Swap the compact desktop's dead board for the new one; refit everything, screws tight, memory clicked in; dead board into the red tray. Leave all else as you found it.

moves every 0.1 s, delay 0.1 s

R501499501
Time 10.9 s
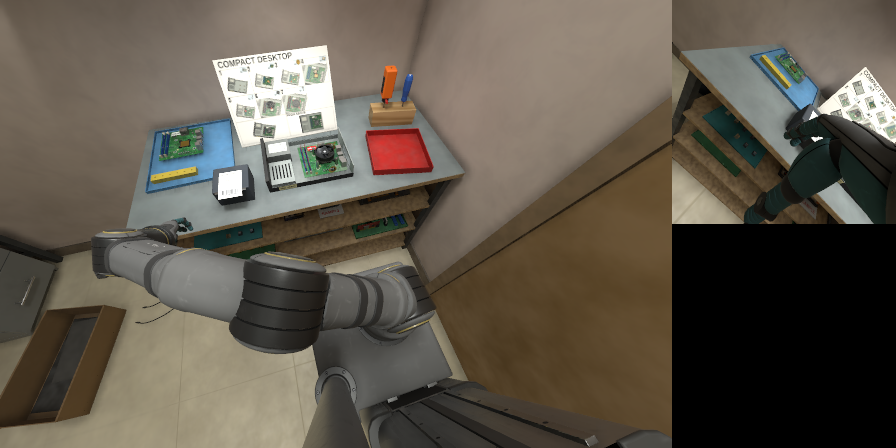C560 R406629309500600500473500596080t513490603i518589604m503590605e488560262

R501497501
R501491501e500492500
R501482501e500483500
R500473501e500475500
R501467501e501471501
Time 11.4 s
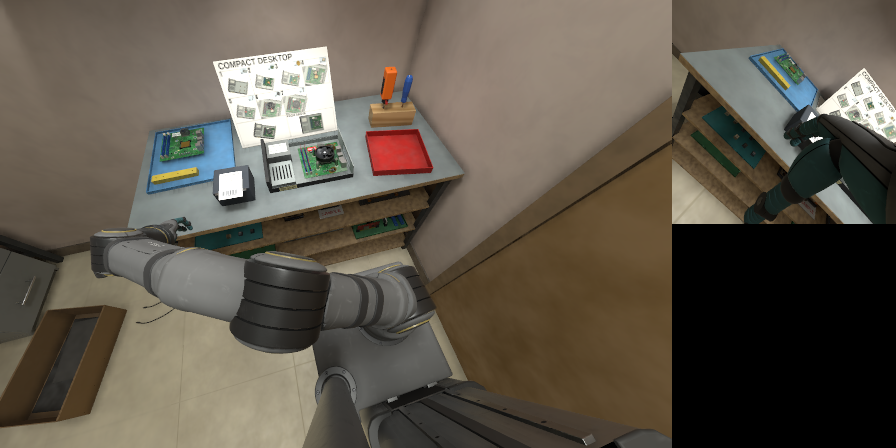C560 R406628309500600500473500596080t513490603i518589604m503590605e488559262

R501467501e501471501
R501470500e500472500
R501472500e499473500
R500473501e499474500
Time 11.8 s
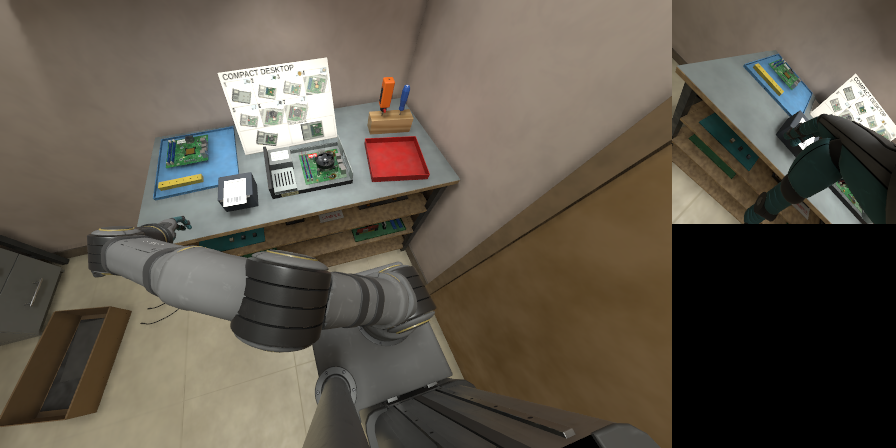C560 R406631312500600500472500596080t513490603i518589604m503590605e489563266

R501477501e499475499
R501484501e498480499
hold
hold
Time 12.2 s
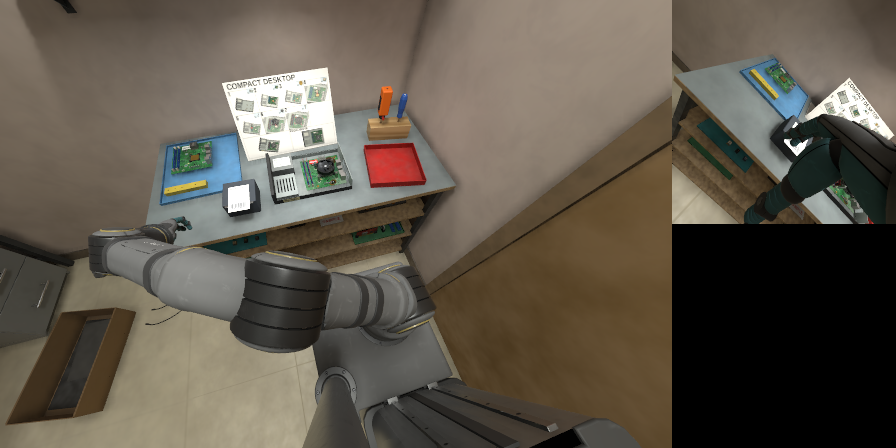C560 R403629309500600500472500596080t513490603i518589604m503590605e485560263

hold
hold
B501499500
B507496500
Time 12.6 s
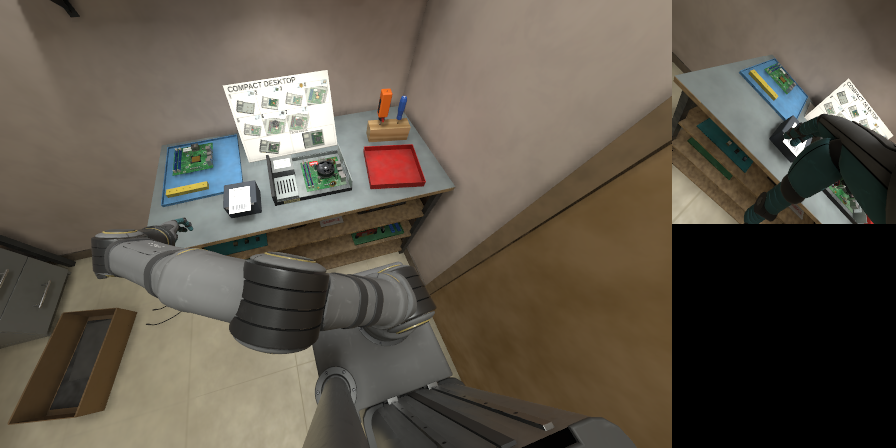C560 R402631310500600500472500596080t513490603i518589604m503590605e484562263

B519491499
B531485499
B542480499
B550476498
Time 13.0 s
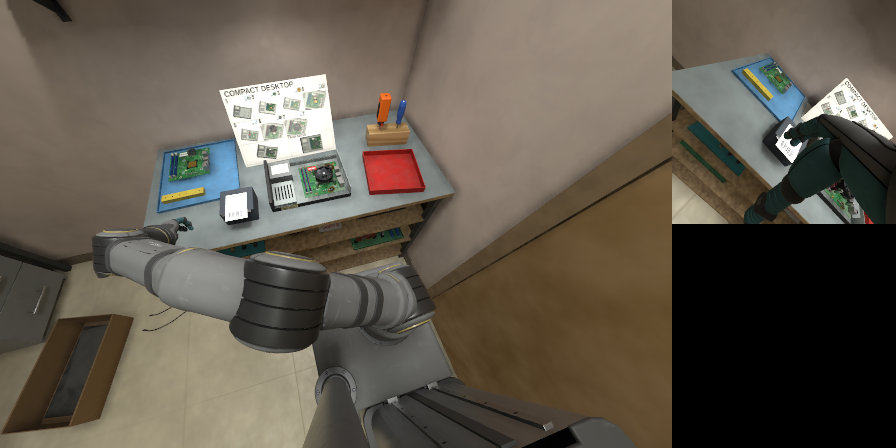C561 R403633314500600500473500596080t513490603i518589604m503590605e484563264

B555474498
B556473498
B555473498
B550475498
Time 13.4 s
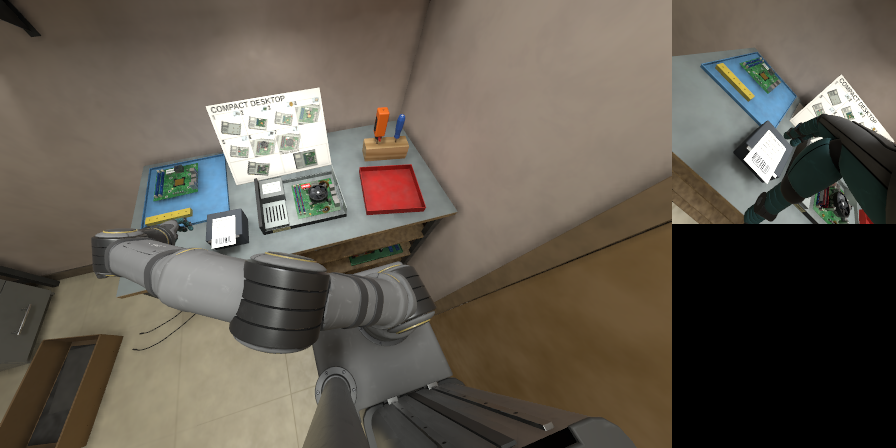C559 R405630314500600500473500596080t513490603i518589604m503590605e486560263

B542479498
B532485499
B521490499
hold
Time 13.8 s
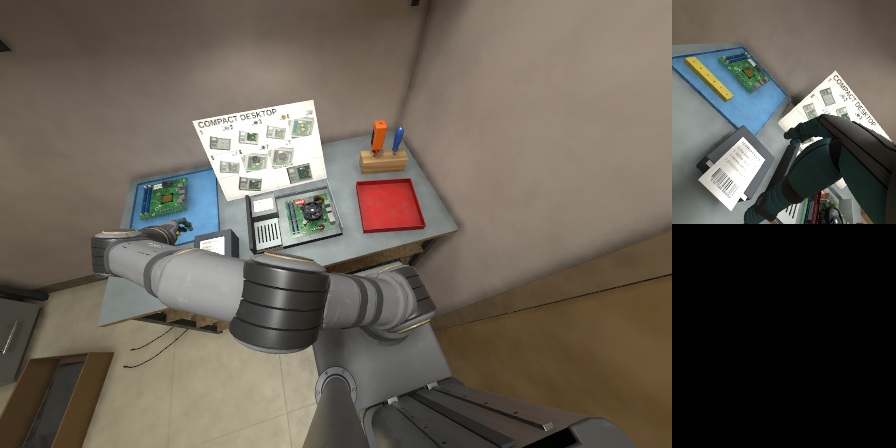C560 R402632309500600500472500596080t513490603i518589604m503590605e484563261

hold
hold
hold
hold
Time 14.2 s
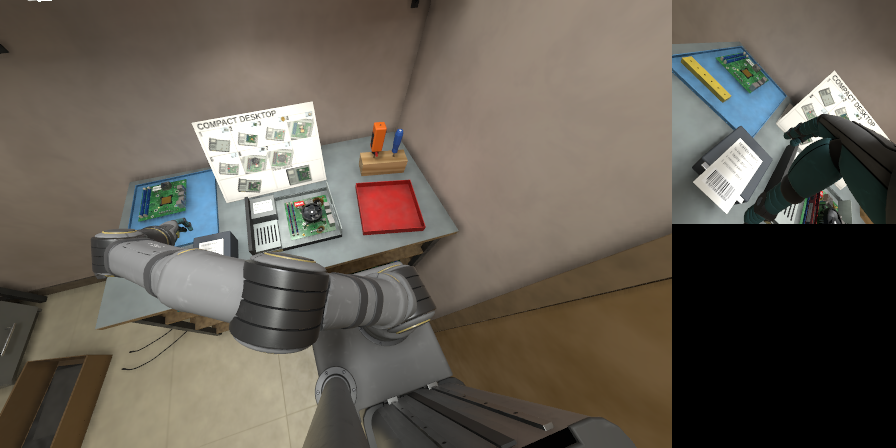C560 R402625310500600500471500596080t513490603i518589604m503590605e485556264

hold
hold
R511499510t500503501i500497501m500497500
R523498521500501499500t500505501i500495501m500495500
R537496534m500495500
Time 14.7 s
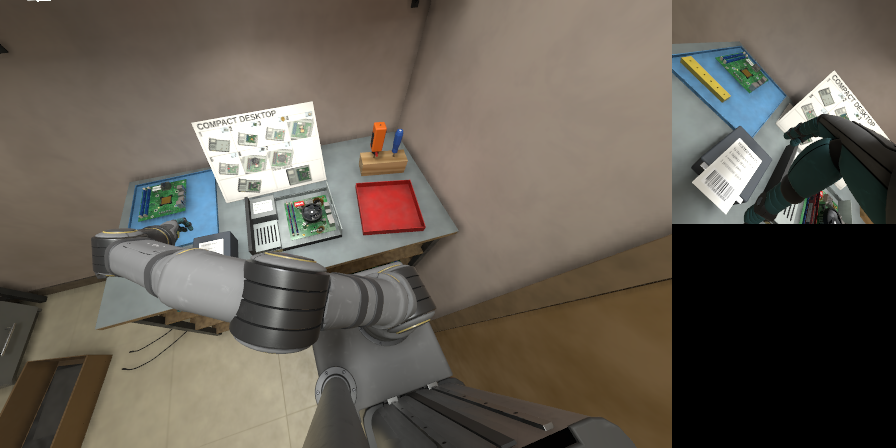C560 R402625310500600500471500596080t513490603i518589604m503589605e485556264

R546495542500501498500t500505500i500495500m500495500
R552495547500501498500t500503500m500499500
R554496548501501497500t500511501i500493501m500496500
R555496549501502497500t500502500i500499500m500498500
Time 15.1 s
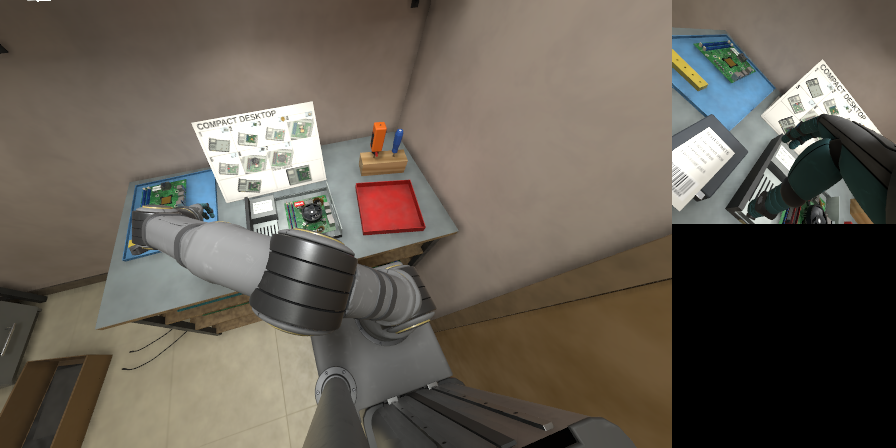C560 R415624323502600500472500596073t513496604i518582605m503583605e492549268

R555496548t500511501i500493501m500496500
R555495549500502498500t500497499i500502499m500499500
R555495549500502498500
R554496549500502498500t500494499
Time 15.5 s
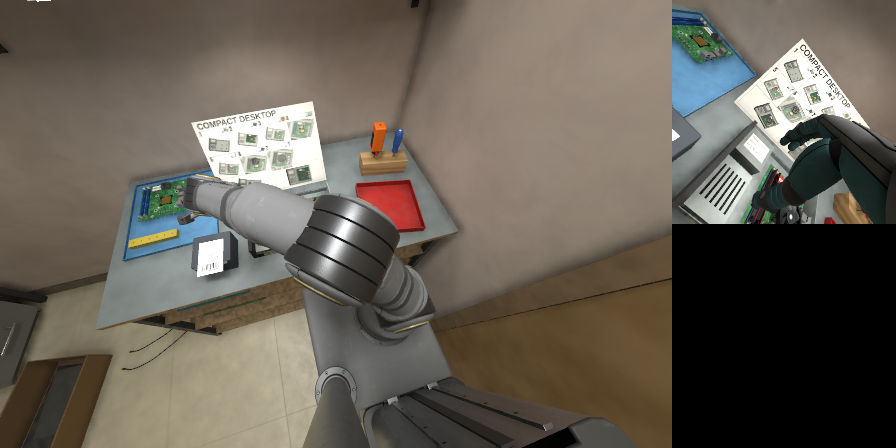C560 R433623339504600501473500596062t513504605i518577606m503580605e501544274

R554496549501501497500i500502500
R554496548501501497500
R555495549
R555495549500502498500
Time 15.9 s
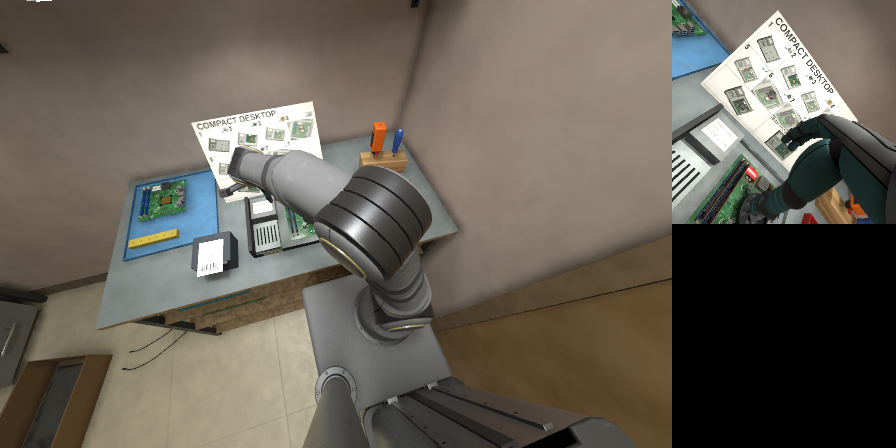C560 R451621355507600502475500597070t513498604i518581605m503580605e507542279

R555495549500502498500
R554495549501502498500
R554496549501502498500
R554496549501501498500
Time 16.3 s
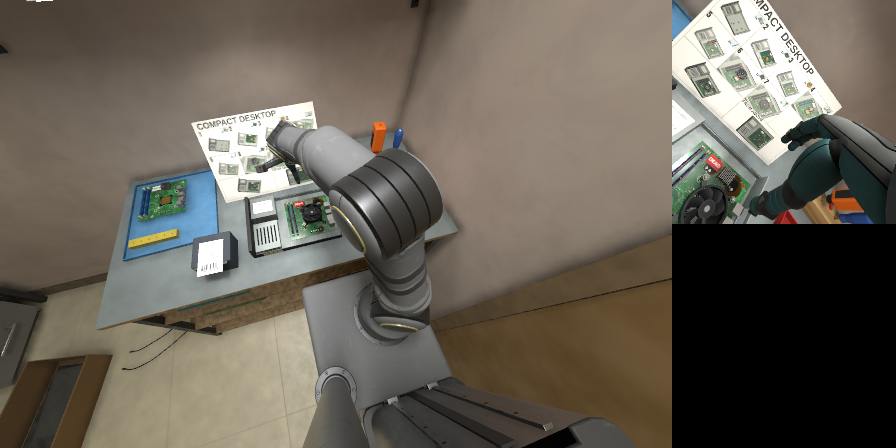C560 R469620372509600501477501597070t513498604i518581605m503580605e510542284

R554496549501501497500
R555496549501501497500
R555495548
R555495548501502498500
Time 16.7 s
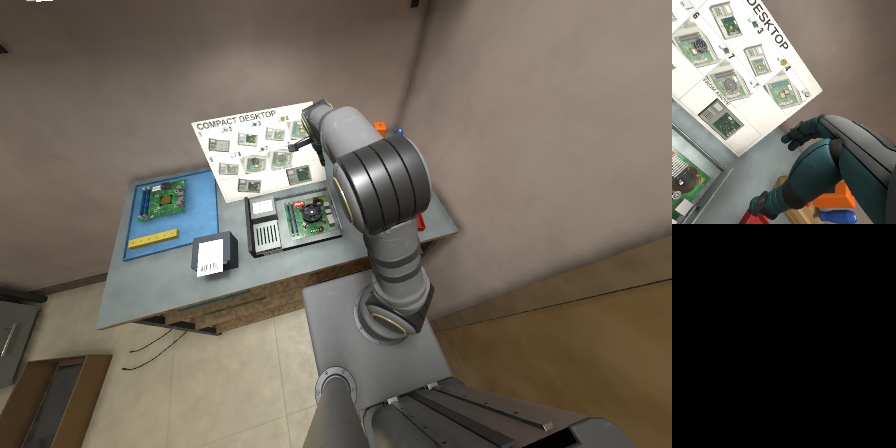C560 R486619388512599502478501598070t513498604i518581605m503580605e510543292

R555496548
R554496549501501498500
R554496549501501498500
R554496549501501498500
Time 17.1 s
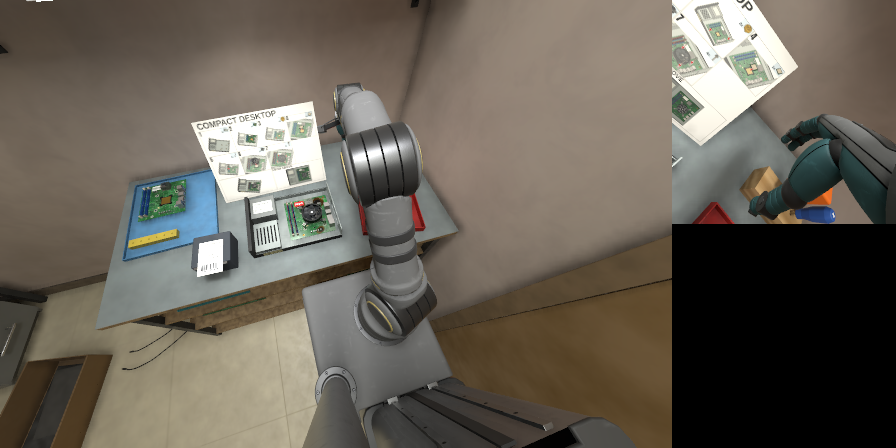C560 R504617405514599502480501598070t513498604i518581605m503580605e512547304

R554496548501502498500
R555496548501502498500
R553496547501501498500
R546497540501501498500
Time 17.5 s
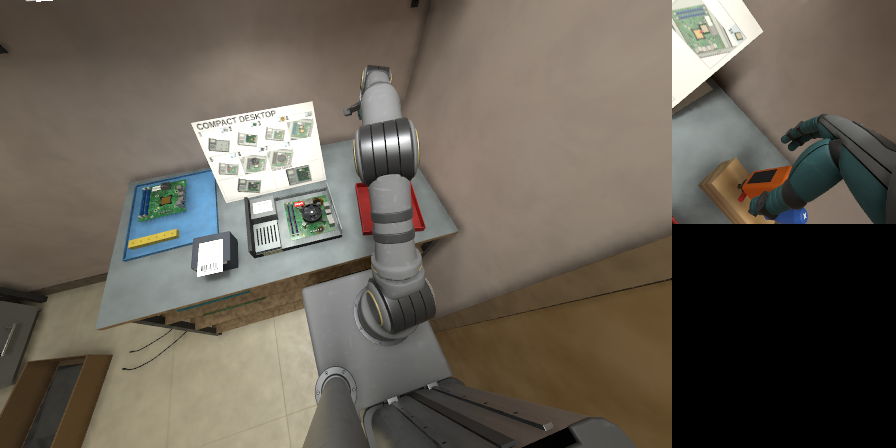C560 R522616421517599502481501598070t513498604i518581605m503580605e517556318

R536497531
R521498519
hold
R503499503
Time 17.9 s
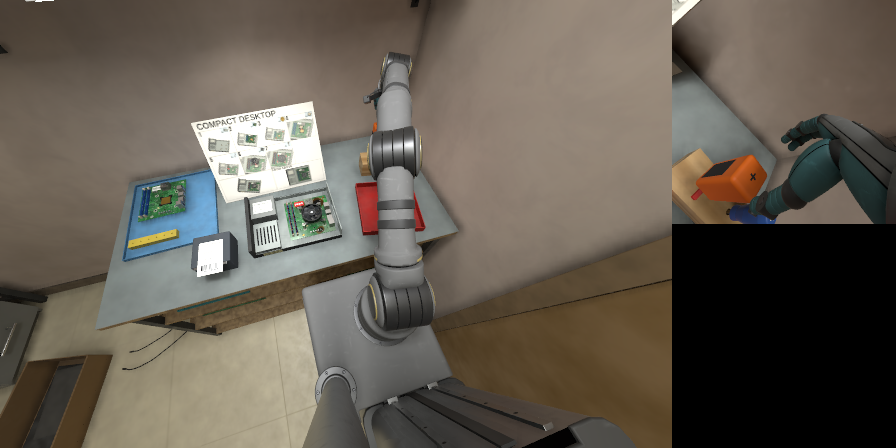C560 R535615433518598502482501598070t513498604i518581605m503580605e524567329

hold
hold
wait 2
R499507495501501500500t500503500i500497500m500497500
R498516491501502500500t500507501m500498500
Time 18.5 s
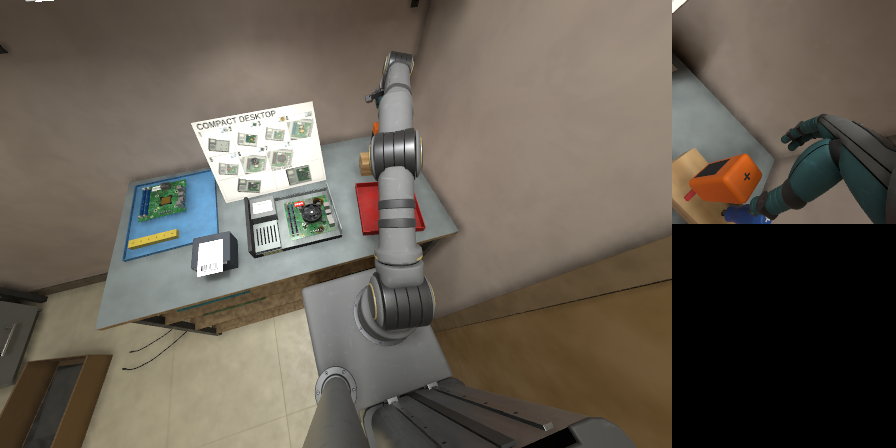C560 R535615434519598503482501598070t513498604i518581605m503580605e524568330

R498529489501503500500t501521500i500488501m500493500e488491493
R498539490t500504500i500496500m500496500e488496496
R499545494500502500500t500507500i500494500m500496500e492503501
R500543497t499494499i500501499
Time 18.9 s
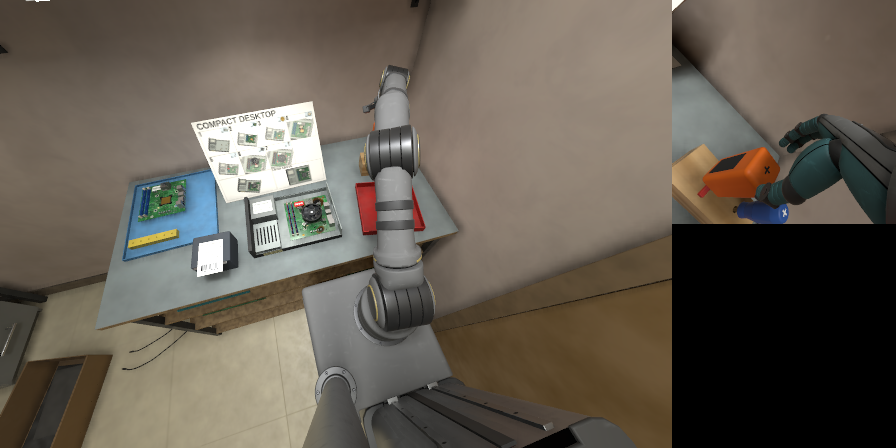C560 R535623431518598503485499599050t513511605i518573606m504575605e521565327

R500534499t500495500
R500524499t500495500
R500513500i500501500
R500506500
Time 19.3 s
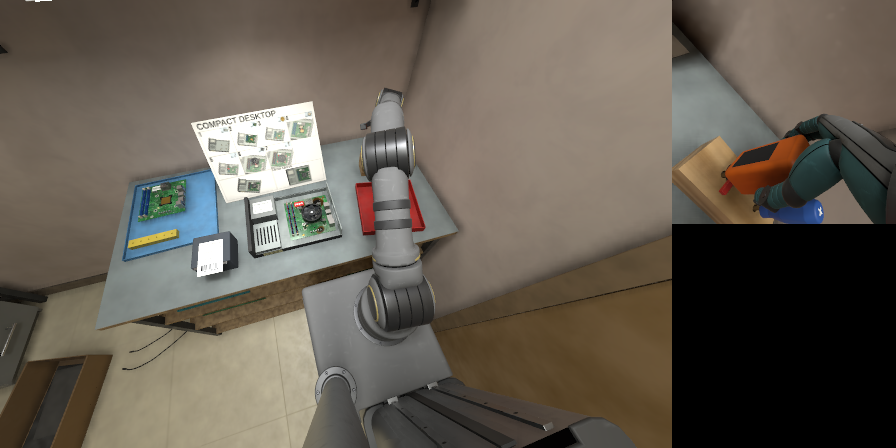C560 R535635430519598503486499599055t513506605i518573605m504574605e521567329

hold
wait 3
Rt500502500i500497500m500497500
Rt500504500i500494500m500495500
Rt500504500m500495500
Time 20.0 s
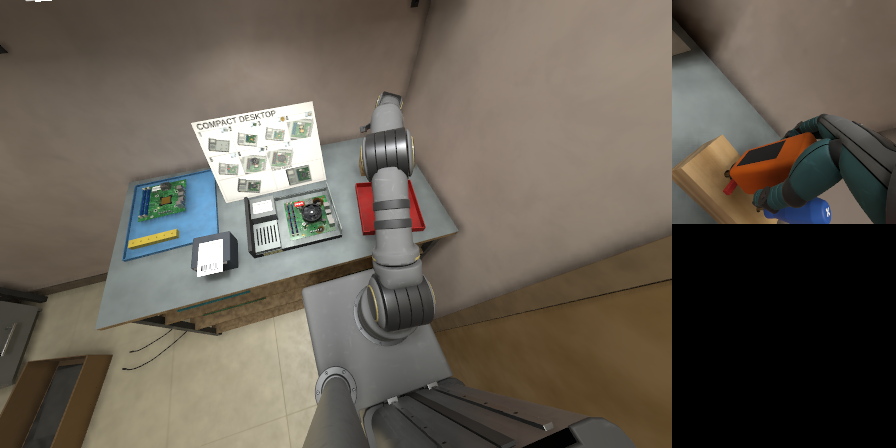C560 R535637430519598503486499599056t513505605i518573605m504573605e521568329

Rt500504500i500495500m500495500
Rt500504500i500495500m500495500
Rt500504500i500495500m500495500
Rt500504500i500500501m500495500
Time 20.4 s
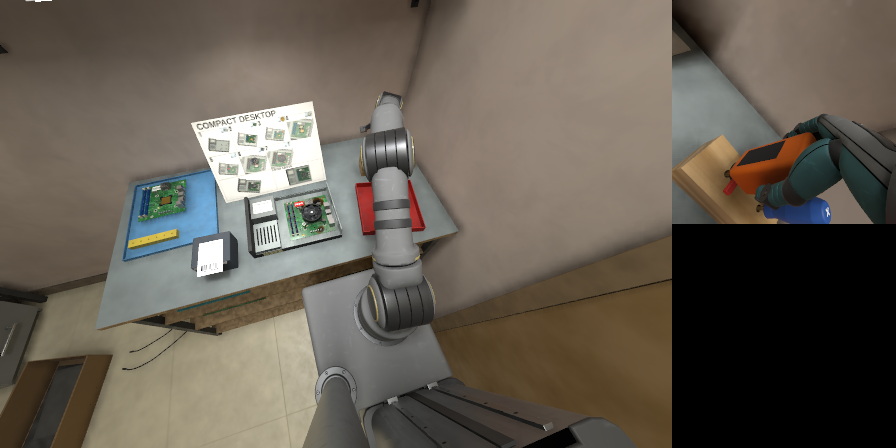C560 R535637430519598503486499599045t513510605i518567605m504567605e521568329

Rt500504500i500501500m500495500
Rt500504500m499500500
Rt500505499i500495499m500498499
Rt501515497i500488498m500494498
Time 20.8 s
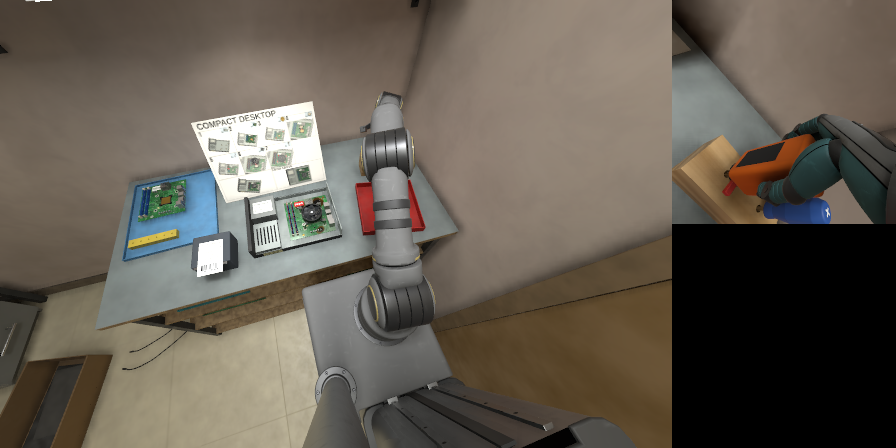C560 R535637430519598503486499599040t513513605i518566605m503564606e521568329

Rt502524494i499482496m501490497
Rt502526493i499482496m500489497
Rt502527493i499482496m500489497
Rm500489497
hold
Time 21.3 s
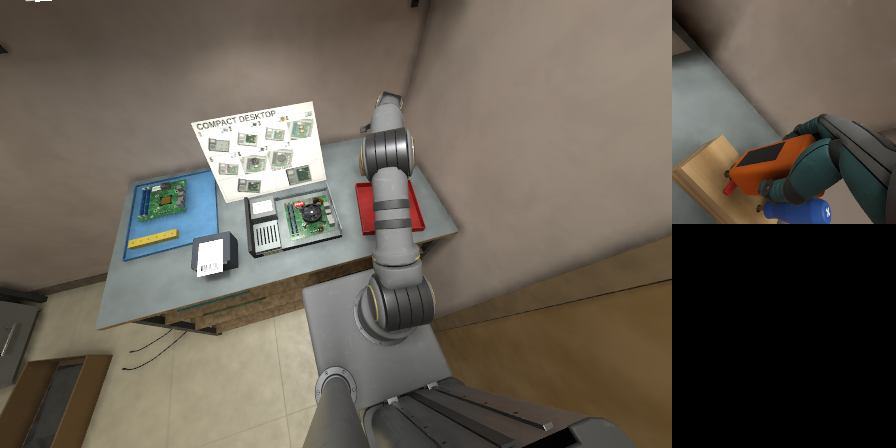C560 R535637430519598503486499599036t513515604i517563605m503563605e521568329

hold
R500492499
R500483499
R500472500
R500464500
R500459500
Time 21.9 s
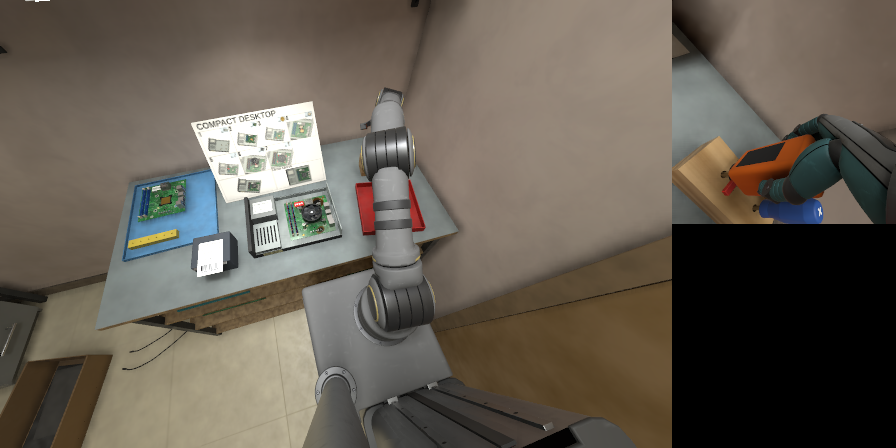C560 R535633430519598503486500599036t513514605i517563605m503563605e521567328

R500459500
R500464500
R500472500
R501483500
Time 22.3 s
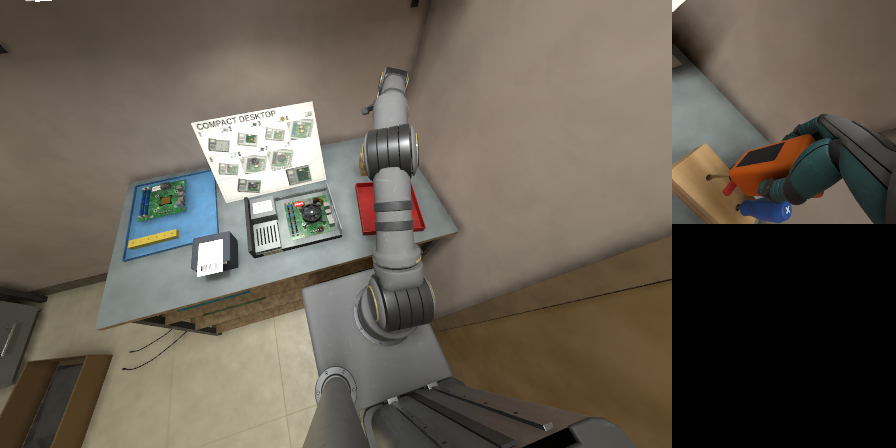C560 R534620430519598503486500599036t513514605i517563605m503563605e521564326

hold
hold
hold
Rt501527492
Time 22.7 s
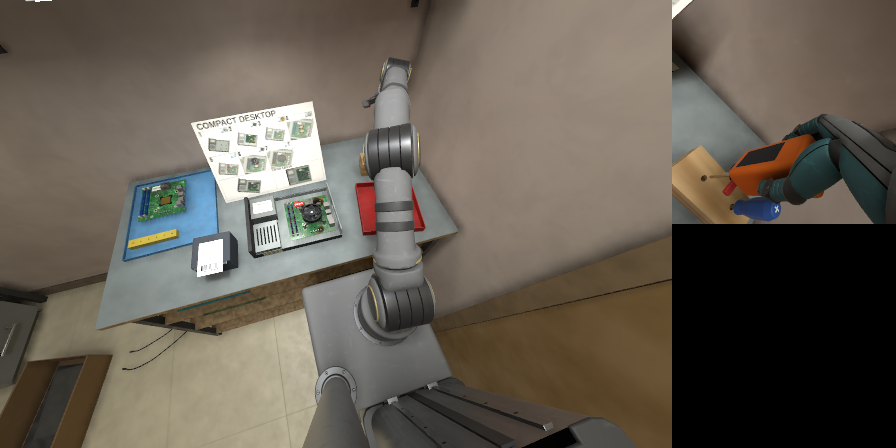C560 R535616430519598503486500599036t513514605i517563605m503563605e521564326

hold
R497498496500497500500
R493498491500493500500
R487497483500487500500
R481497477500481500500
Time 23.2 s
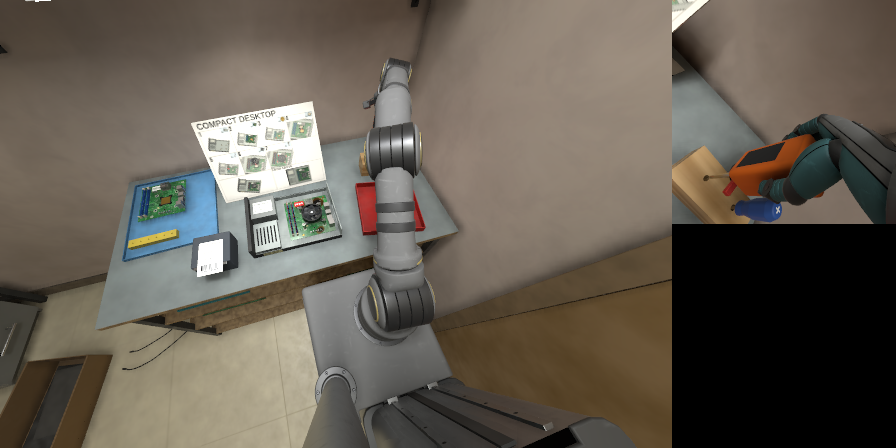C560 R533616429519598504481500598036t513514604i517563605m503563605e521562325

R478496473499478500500
R476495471499476499500
R475495470499475500500
R475496470500475500500
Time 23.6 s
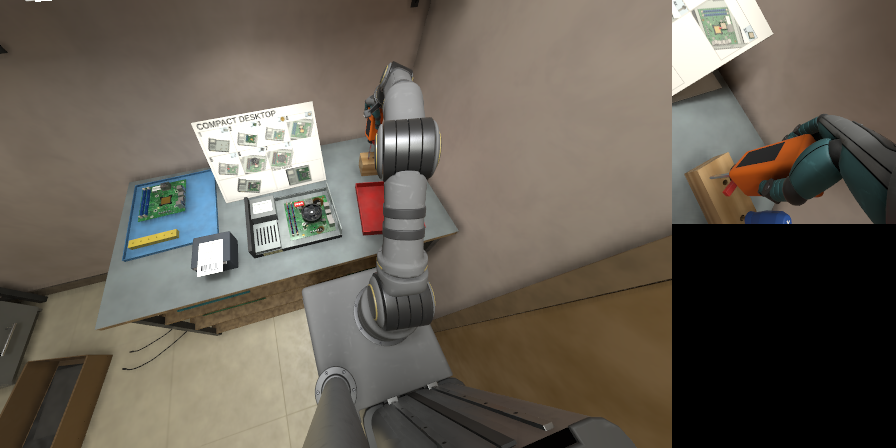C560 R526615420518598508457500590036t513514604i517563605m503563605e524555318

R476496470500475500500
R476496470499475500500
R476496470499475500500
R476496470499475500500
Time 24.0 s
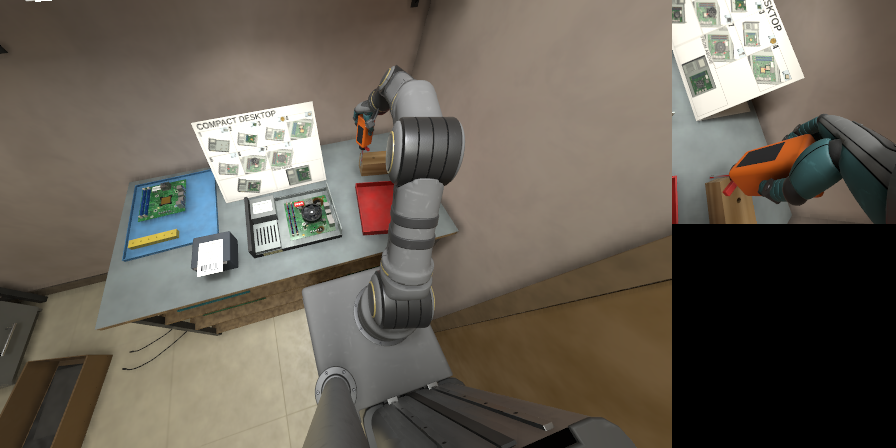C560 R518614410515598513433500574036t513514604i517563605m503563605e527549311

R476496470499475500500
R476496470499476500500
R476496470499476501500
R476496471499476501500
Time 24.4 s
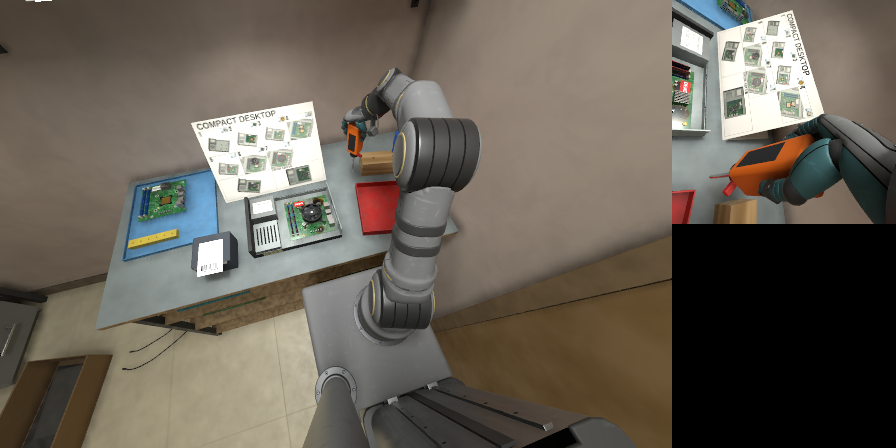C560 R510613400511598516415501553036t513514604i517563605m503563605e528546306

R476496471499475500500t500527492
R476496471499475500500
R476496471499475500500
R477496471499475500500
